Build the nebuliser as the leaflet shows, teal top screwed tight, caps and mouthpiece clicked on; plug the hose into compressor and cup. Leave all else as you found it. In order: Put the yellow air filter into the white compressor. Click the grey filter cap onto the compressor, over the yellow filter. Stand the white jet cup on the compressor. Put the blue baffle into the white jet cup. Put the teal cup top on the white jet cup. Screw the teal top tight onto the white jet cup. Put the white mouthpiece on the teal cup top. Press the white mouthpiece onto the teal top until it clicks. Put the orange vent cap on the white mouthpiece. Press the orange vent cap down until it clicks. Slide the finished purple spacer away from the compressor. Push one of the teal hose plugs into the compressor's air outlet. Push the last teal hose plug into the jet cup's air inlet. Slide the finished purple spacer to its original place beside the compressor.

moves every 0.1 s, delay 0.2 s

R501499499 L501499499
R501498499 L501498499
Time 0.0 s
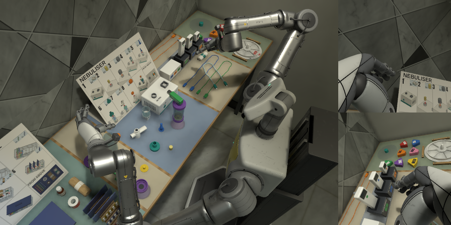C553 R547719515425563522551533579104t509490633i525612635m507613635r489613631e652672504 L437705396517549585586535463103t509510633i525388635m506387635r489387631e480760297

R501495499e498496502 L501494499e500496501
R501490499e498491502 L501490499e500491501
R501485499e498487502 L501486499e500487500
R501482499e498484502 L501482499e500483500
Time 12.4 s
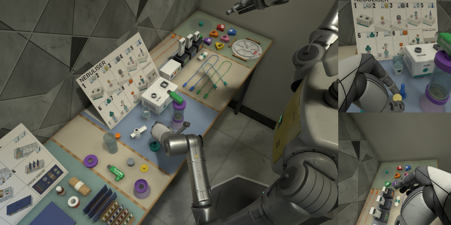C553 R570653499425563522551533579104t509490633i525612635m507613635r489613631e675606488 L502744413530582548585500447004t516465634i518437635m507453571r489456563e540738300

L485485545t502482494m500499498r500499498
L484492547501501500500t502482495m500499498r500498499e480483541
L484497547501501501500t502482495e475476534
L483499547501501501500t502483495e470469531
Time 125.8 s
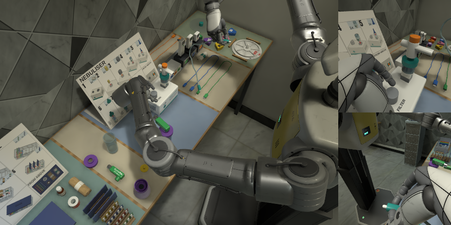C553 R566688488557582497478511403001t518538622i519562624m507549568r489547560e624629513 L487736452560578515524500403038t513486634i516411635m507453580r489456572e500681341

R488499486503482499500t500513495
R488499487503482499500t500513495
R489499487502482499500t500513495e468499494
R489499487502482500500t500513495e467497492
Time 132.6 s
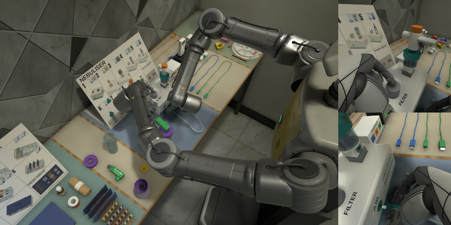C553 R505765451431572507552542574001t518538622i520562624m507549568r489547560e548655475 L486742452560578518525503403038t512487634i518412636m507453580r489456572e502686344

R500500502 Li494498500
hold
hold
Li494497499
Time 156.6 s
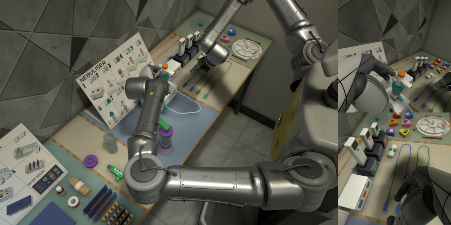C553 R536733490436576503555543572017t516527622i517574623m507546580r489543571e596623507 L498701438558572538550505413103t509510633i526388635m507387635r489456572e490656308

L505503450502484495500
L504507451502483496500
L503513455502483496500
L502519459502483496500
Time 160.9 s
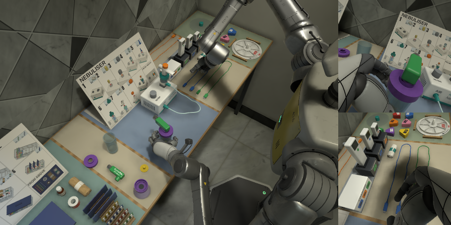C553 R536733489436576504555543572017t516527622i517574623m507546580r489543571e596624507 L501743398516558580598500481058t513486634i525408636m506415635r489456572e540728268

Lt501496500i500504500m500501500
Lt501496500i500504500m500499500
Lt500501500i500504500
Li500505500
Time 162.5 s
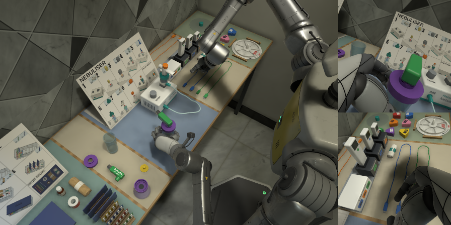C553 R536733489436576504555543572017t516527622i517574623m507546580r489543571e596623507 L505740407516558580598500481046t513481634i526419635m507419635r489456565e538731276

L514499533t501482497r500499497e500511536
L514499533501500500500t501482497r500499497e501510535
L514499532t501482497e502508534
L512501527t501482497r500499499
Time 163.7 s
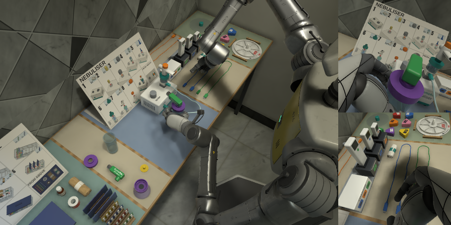C553 R536733490436576503555543572017t516527622i517574623m507546580r489543571e596623507 L515743431516557581598500481046t513482634i526419635m507419635r489454560e541739302

Rt499494500i499506500 Lt500496500i500503500m500502500
Rt498491501i499509501 Lt500501500i500499500m500499500
Rt498490505i499510505
Rt498492506i500508506 Li500499500m500499500
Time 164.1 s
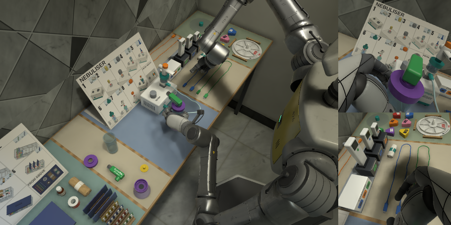C553 R536733490436576503555543572025t515522622i517580624m507547580r489543571e596623507 L515743431516557581598500481048t513483634i526418636m507418635r489454560e541739301

Rt499495504i500505504 Lt500501500m500499500
Lt500503500i500497500m500497500
Lt499507500i500493500m500493500r500501503
Rt500499500 Lt499508500i500490500m500490500r500501506
Lt499509500i500489500m500489500r500501506
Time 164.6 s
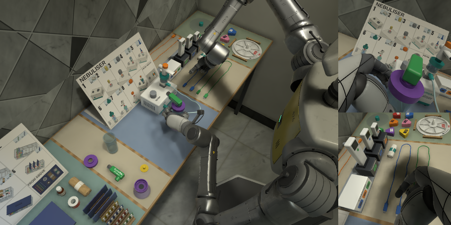C553 R536733490436576503555543572037t513514628i516589630m507547580r489543571e596623507 L515743431516557581598500481056t513486634i526414636m507414635r489454561e541739301

Lt498509500i500489500m500489500r500501506
Lt498510500i500489500m500489500r500501505
Lt498511500i500490500m500489500
Lt499508500i500492500m500492500
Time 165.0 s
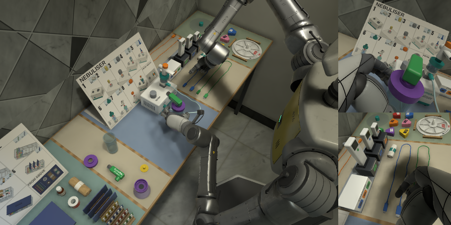C553 R536733490436576503555543572038t513513628i516589630m507547580r489543571e596623507 L515743431516557581598500481082t511498634i526399636m507400635r489456569e541739301

hold
hold
hold
hold
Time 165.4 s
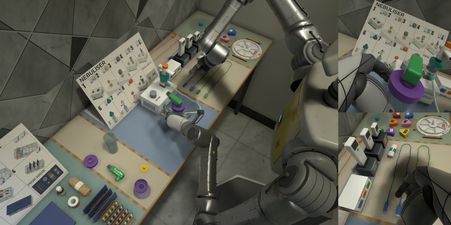C553 R536733490436576503555543572038t513513628i516589630m507547580r489543571e596623507 L515743431516557581598500481098t509507634i526391636m507392635r489456571e541739301

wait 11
L500495494
L498491488
L497487482e490493485
L497484477
L496480474
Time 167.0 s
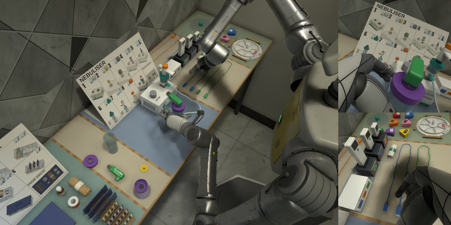C553 R536733490436576503555543572038t513513628i516589630m507547580r489543571e596624507 L514741428516557581598500481098t509507634i526391636m507392635r489456571e539738297

L495478472
L495475470e486484475
L495471468
L494471468
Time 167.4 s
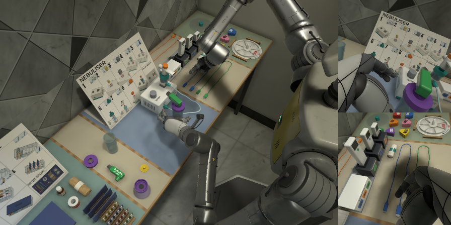C553 R536733490436576503555543572038t513513628i516589630m507547580r489543571e596624507 L511730415516557581598500481098t509507634i526391636m507392635r489456571e535733287

L495473470
L496479477
L498485485
L499493493e493491493
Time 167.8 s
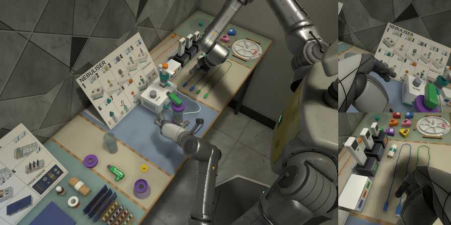C553 R536733489436576503555543572038t513513628i516589630m507547580r489543571e596624507 L509719403516557581598500481098t509507634i526391636m507392635r489456571e531726276

L500498498e495495497
Le498498500
hold
hold
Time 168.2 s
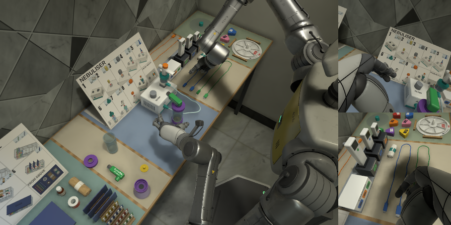C553 R536733490436576503555543572038t513513628i516589630m507547580r489543571e596624507 L508718402516557581598500481098t509507634i526391636m507392635r489456571e530724274

hold
hold
R501499499
hold
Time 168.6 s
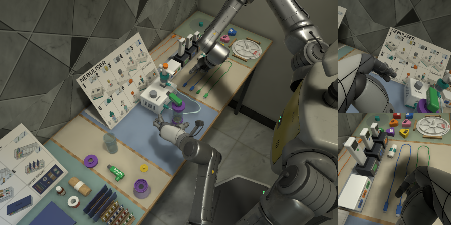C553 R536733489436576504555543572038t513513628i516589630m507547580r489543571e596624507 L508718401516557581598500481098t509507634i526391636m507392635r489456571e530724274

hold
hold
hold
hold
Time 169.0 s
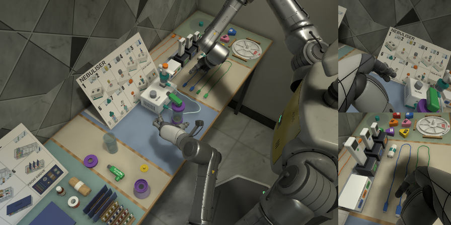C553 R536733489436576504555543572038t513513628i516589630m507547580r489543571e596624507 L508718402516557581598500481098t509507634i526391636m507392635r489456571e530724274

done
